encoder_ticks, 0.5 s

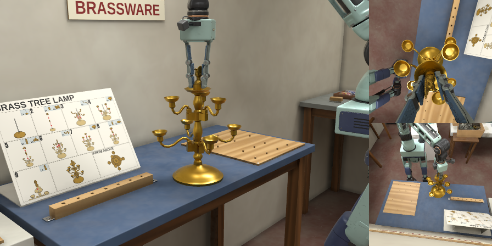R joints -16 32 29 82 -16 69 -63, 470 323 303, 0 0 -100, 93 36 0, 27. Torso joints 400. Base. Camera -264 1295 460, 61 -76 -23, -78 -63 -1
1862,2417,2383,2984,1863,2838,1330,27,400,0,0,2048

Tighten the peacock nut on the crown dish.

1764,2396,2236,2983,1947,2826,1966,19,400,0,0,2048
